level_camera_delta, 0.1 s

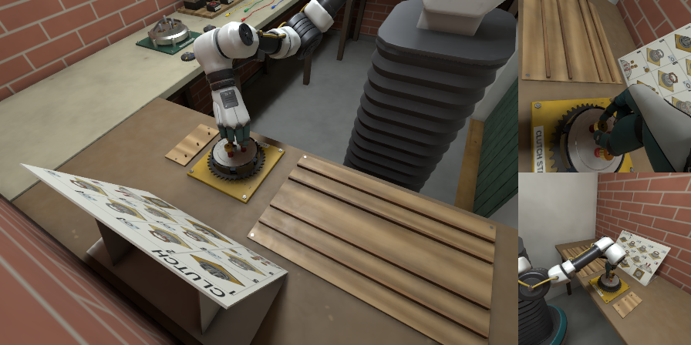R -72 471 513, 0 100 1, 33 1 -94, 6, tips 15 32 124, 16 61 124, 6 44 70, -10 41 61, -21 40 55. Base. Camera 558, -4 76 65, 100 6 0

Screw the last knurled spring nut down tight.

R501500500499553500494t503523491i504480492m500500497r500500497l500500498 B500500500
